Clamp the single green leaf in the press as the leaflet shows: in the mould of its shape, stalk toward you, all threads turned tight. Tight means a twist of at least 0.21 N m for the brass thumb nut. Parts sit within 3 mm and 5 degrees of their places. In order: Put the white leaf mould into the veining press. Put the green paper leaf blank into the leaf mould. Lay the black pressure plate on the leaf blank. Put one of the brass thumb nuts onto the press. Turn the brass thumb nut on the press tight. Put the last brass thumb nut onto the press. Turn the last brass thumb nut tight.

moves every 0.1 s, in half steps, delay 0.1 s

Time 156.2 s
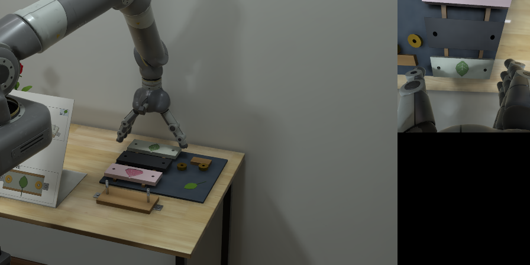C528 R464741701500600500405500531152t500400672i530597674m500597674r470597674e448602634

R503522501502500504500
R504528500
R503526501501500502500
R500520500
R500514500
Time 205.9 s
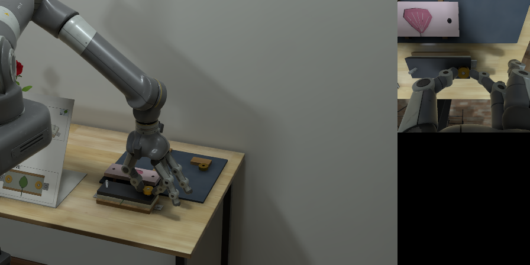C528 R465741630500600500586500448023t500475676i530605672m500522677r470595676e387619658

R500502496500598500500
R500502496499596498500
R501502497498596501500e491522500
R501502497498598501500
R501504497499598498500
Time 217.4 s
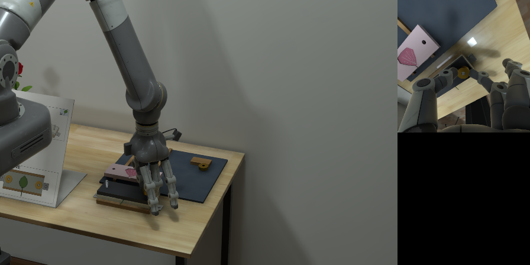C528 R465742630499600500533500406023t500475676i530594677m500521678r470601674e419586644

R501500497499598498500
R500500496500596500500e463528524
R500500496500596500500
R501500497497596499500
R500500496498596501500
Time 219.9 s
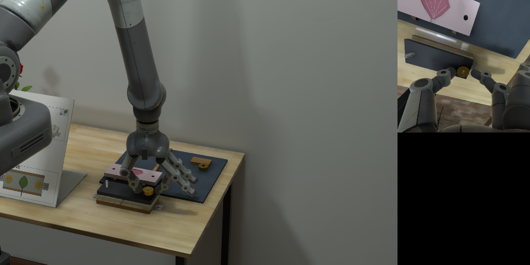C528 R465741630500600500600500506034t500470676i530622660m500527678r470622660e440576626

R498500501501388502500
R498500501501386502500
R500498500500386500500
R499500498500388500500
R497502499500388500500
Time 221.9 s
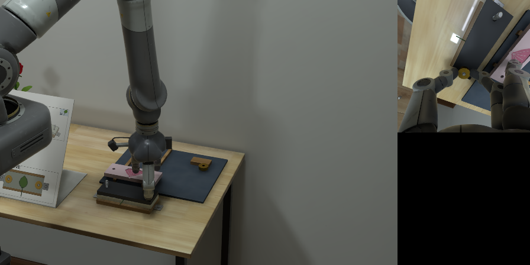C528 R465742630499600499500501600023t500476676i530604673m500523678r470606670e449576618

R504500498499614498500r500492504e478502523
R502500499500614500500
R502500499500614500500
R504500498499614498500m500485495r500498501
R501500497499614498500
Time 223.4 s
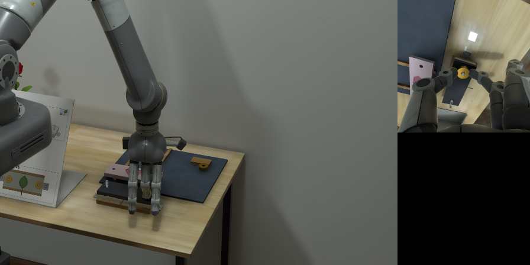C528 R465742630499600500486500401023t500475676i530605672m500521678r470595676e422584642

R501500497498598501500
R501500497498598501500
R499500498498596501500t500505499i500502499m500493498
R499500498499592498500t500499500i500501500m500499500
Rt500498500m500501500
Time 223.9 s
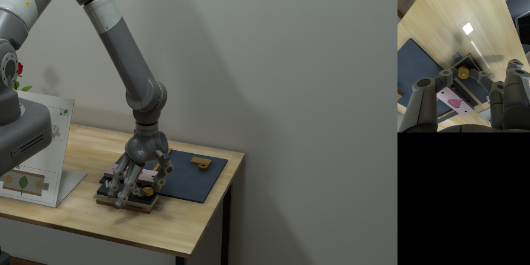C528 R465742630500600500407500464023t500475676i530605672m500522678r470595676e413590648

R498498496498474501500t500497500m500502500
R501496497498422501500t500496500m500503500
R501496497500402500500t500496500i500502499m500504500r500502499
R500496500501398502500t500498500m500503499
R500498500501400502500i500509494r500514492
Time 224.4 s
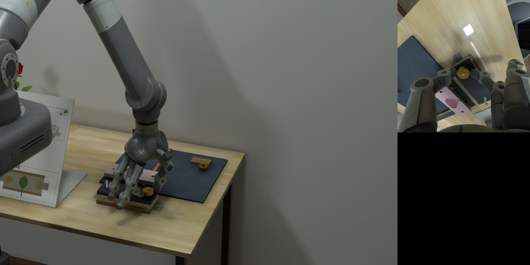C528 R465741630500600499431500427032t500470676i530605672m500526679r470596676e417586644

R500498500500400500500i500513491r500519489
R499500498500398500500i500512491m500501500r500520488
R500500500501396502500i500510492r500516489
R502500499501394502500i500508493
R502498499500392500500i500505496r500505495
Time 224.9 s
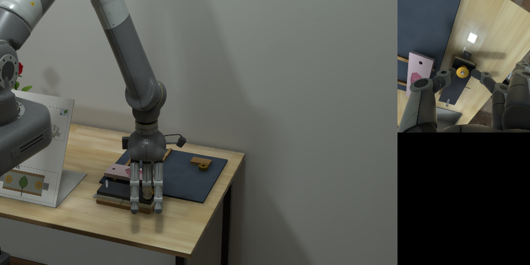C528 R465741630500600499524499403034t500470676i530619662m500527678r470620661e427581638

R500498500500390500500i500504496r500503497
R500500500501388502500i500504496r500503497
R501500502501386502500
R500500500501384502500
R500498500501386502500r500505496
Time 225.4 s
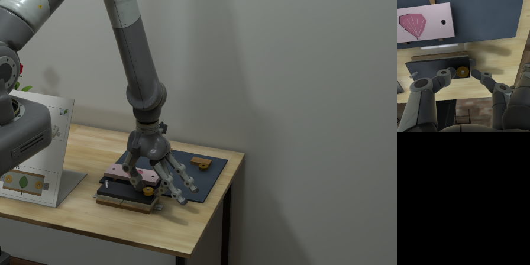C528 R466741630500600499594500466034t500470676i530624658m500527678r470621660e437577629

R501498502500388500500
R500500500500386500500r500503497
R498500501501386502500
R498500501501386502500
R500500500500386500500
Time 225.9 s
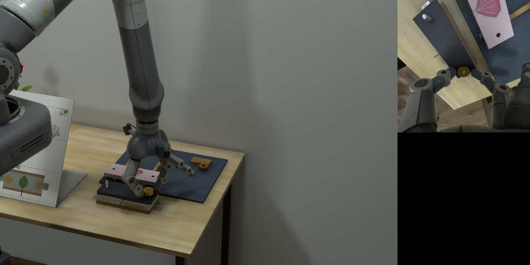C528 R465741630500600500572500570034t500470676i530624657m500527678r470625657e445575621

R497500499500386500500
R499502498500388500500t500501500
R500504500500394500500t500506500m500496501
R500504500500404500500
R500504500500434500500t500506500m500495500
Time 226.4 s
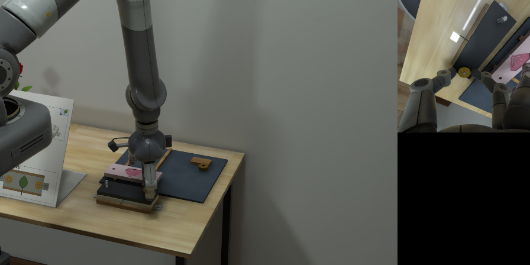C528 R465741630500600500471500596032t500471676i530624657m500527678r470625657e449575617

R500502500500474500500t500506500m500498500
Rt500503499i500499501m500494498r500499501
Rt500506497i500495505m500488496r500494505
Rt500509496i500493506m500482494r500493506
R500500500500518500500i500493506m500484494r500492506
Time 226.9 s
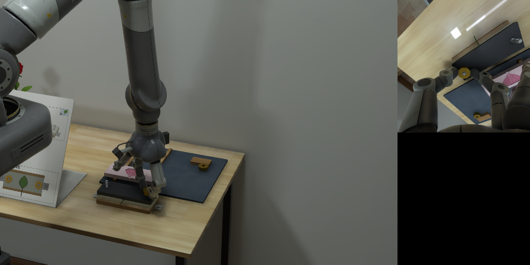C528 R465741630500600500444500583025t500475676i530622659m500524678r470622659e450576616

R500500500500546500500t500510497i500492506m500484495r500492506
R500500500500576500500i500492506r500492506
R500500500500600500500i500492506r500492505
R502500499500610500500i500492505r500492505
R502500499500612500500i500492505r500492505
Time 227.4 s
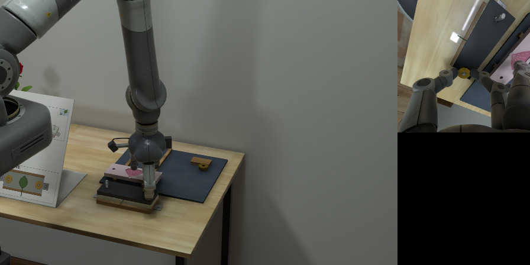C528 R465742630500600500506500600024t500476676i530611668m500523678r470609668e448576618

R502500499500612500500r500492505e481502521
R502500499500612500500i500494504r500492505
R500500500500612500500i500495503r500492504
R502500499500612500500
R502500499500612500500i500499500m500486495
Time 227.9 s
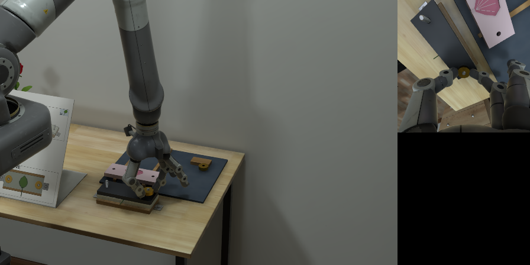C528 R465742630500600500592500540023t500476676i530601674m500522678r470598675e443576624

R502500499499612498500r500498501
R502500499499610498500i500499500
R502500499500612500500i500498501m500488496
R504500498500600500500t500505498i500499501m500494498
R504500498499580498500t500499500i500501500m500501500r500501500
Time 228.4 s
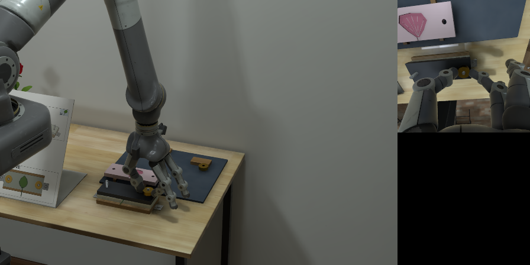C528 R465742630499600500578501438023t500475676i530599675m500522678r470595676e434579633

R504498498499534498500t500499500m500502500
R502496499500474500500t500498500m500503500
R501496497500426500500t500497500m500504500
R501494497500398500500m500504500
R500496500498388501500t500498499
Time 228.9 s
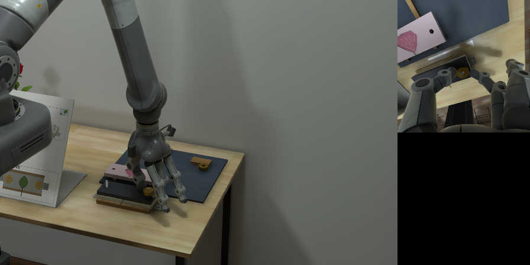C528 R466741630500600500585500448031t500471677i530601674m500525678r470596676e436577629

R501498502500388500500i500504497r500505497
R499500503500388500500t500500499i500512492r500514492
R500500500501388502500i500518488r500516490
R498500501501388502500i500516489r500516490
R498500501500388500500i500512491r500515489
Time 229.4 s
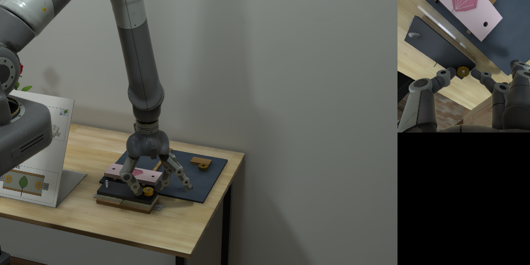C528 R466741630500600500590500543034t500470675i530611668m500527678r470607670e443575623

R497500499500388500500i500507494r500512491
R499500498500390500500
R500500500500390500500i500502498
R498502501500388500500m500499500r500502498
R500504500500400500500t500504500m500495500
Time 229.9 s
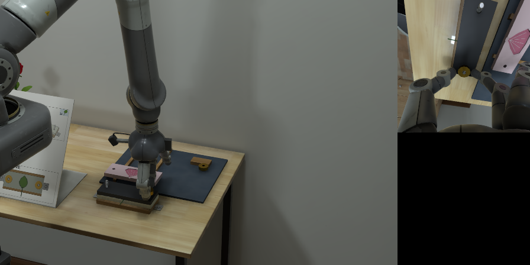C528 R465741630500600500493500600033t500470675i530621660m500527678r470624658e449575617

R499504498498420501500
R499504498498450501500m500495500
R500502500500480500500t500504501m500500499
Rt500504501m500501500
Rt500504500
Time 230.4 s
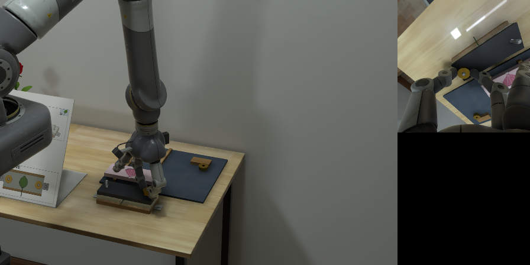C528 R465741630500600500443500582026t500475676i530622660m500524678r470625657e451576616

Rt500501499m500497499
R498500501500518500500t500507497i500501499m500485495r500496504
R498500501500544500500t500515494i500497502m500473489r500493506
R500500500500572500500t500522491i500494505m500465484r500493506
R502498499500594500500i500492506r500492506
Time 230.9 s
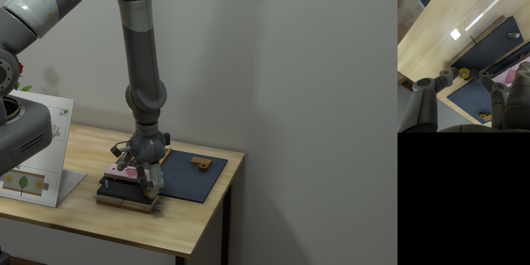C528 R465742630500600500464500593022t500477675i530618663m500522677r470620661e450576617

R502498499500604500500t500523490i500494504r500492506
R502498499500604500500i500496503m500466484r500492506e482500518
R502498499500604500500i500499501r500492505
R504498498499606498500r500492505
R504498498499606498500r500492505
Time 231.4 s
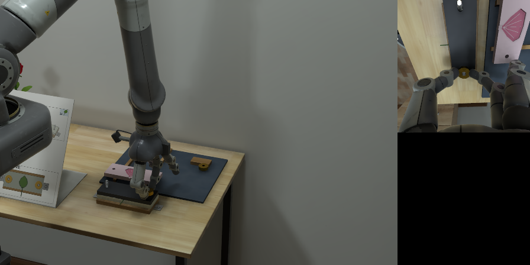C528 R465742630500600500559500581021t500477675i530608670m500522677r470608669e445576621

R504498498500606500500r500492505
R504498498500604500500
R504498495500604500500
R503498496499604498500
R503498496499604498500
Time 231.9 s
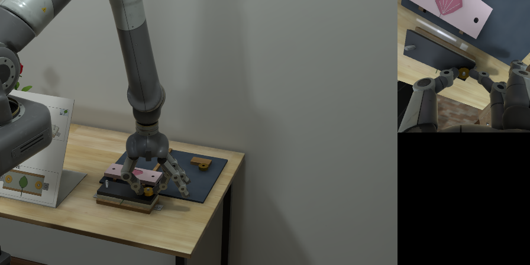C528 R465742631499600500600501491021t500477675i530608670m500521677r470600675e439577628

R502498495500604500500
R502500495498606501500t500521491i500499500m500468485r500500499
R502500495498594501500t500511496m500484494
R502498495499574498500t500501500i500501500m500501500r500501500
R502498495499532498500t500499500i500501500m500502500r500501500
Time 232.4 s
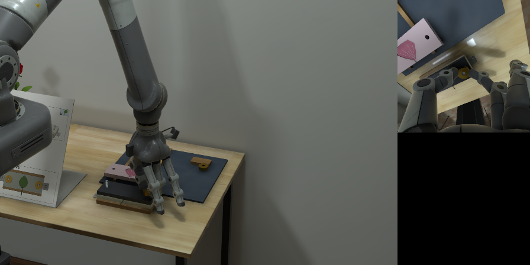C528 R465742630499600500550500413022t500476675i530607671m500521677r470599674e429581637

R500496496500480500500t500498500i500501500m500503500
R501494497500438500500t500498499m500503500
R501494497498412501500
R499496498498402501500
R500498500500402500500
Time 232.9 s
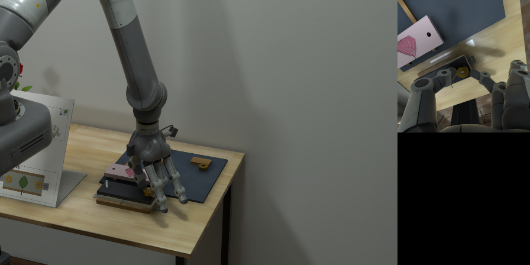C528 R466741630500600499580500441030t500471676i530608670m500525677r470600675e434578632

R500500500500404500500i500502499m500501500r500503498
R500500500501404502500t500499500i500507495r500514492
R498500501501404502500m500501500r500514491
R500502500500404500500t500499501i500510492m500501501r500517488
R500504500500416500500t500503501i500512490m500496501r500513489
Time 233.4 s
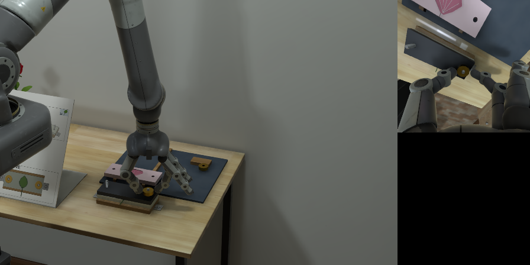C528 R465741630500600500595500531031t500471675i530614666m500526677r470611668e443576623

R498504501501432502500
R500504500500458500500t500505500m500495500
R500502500500484500500t500505500m500498500
Rt500506498i500501499m500491497r500504497
Rt500514495i500497503m500477491r500500499
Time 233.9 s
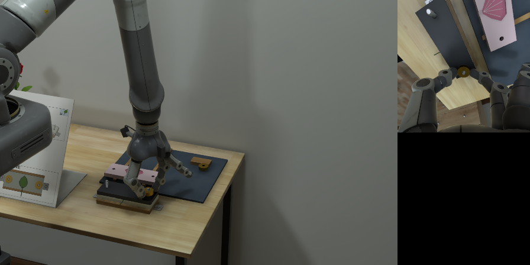C528 R465741630500600500573500569026t500474676i530624658m500524679r470621661e445576621

Rt500522490i500493506m500465483r500496503
R500500500500518500500t500523490i500491508m500464482r500492506
R500500500500548500500t500523490i500491507r500492506
R500500500500566500500i500492506r500492506
R500498500500568500500i500494504r500492505
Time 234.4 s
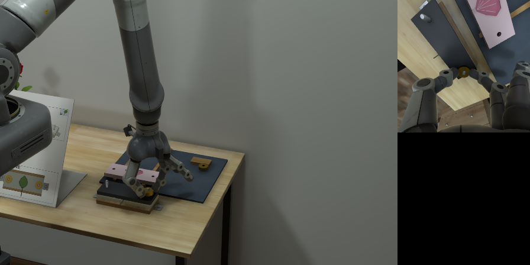C528 R465742630500600500587500549022t500476675i530613667m500521678r470614665e444576623

R503498501500568500500r500492505
R503500501500570500500r500492505e474504524
R503498501499566498500m500465483r500492505
R503498501499558498500i500503498r500492505
R503500501500554500500
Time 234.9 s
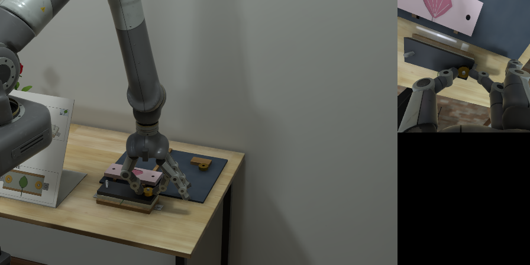C528 R465742630500600500599500486022t500476675i530604673m500521677r470602673e438577628

R504498498500554500500
R504498498499554498500
R502500499499554498500
R504500498500554500500
R504498498500554500500
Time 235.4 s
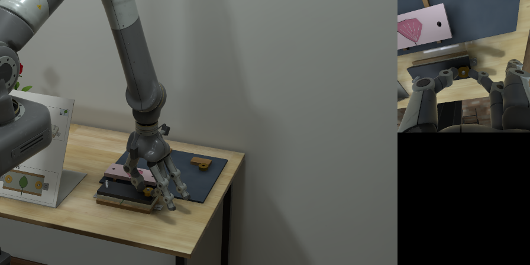C528 R465742630500600500582500442021t500475675i530604673m500520677r470598676e434579632

R504498498499544498500
R504500498499526498500
R504500498500512500500
hold
hold
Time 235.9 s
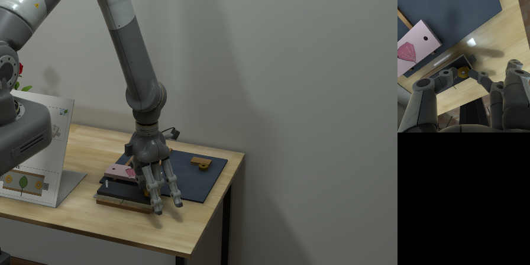C528 R465742630499600500558501418021t500476675i530604673m500520677r470598676e430580636

R501500497499522498500
R501500497499544498500
R501500497498552501500
R501500497498550501500
R501500497499536498500
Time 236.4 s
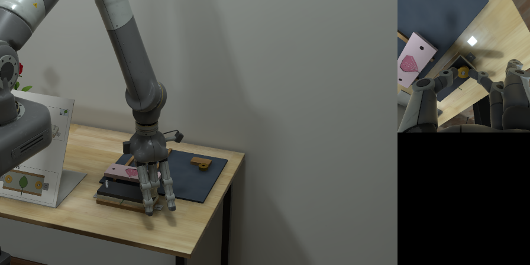C528 R465742630499600500530500404021t500476675i530604673m500520677r470598676e426582639

R501500497499520498500
R501500497500508500500
hold
hold
R501500497498524501500
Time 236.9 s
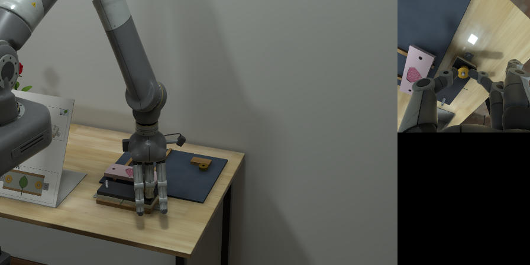C528 R465742630500600500517500401021t500476675i530604673m500520677r470598676e425583639

R501500497498546501500
R500500496500552500500
R498500496500550500500
R501500497499536498500
R499500498497522499500
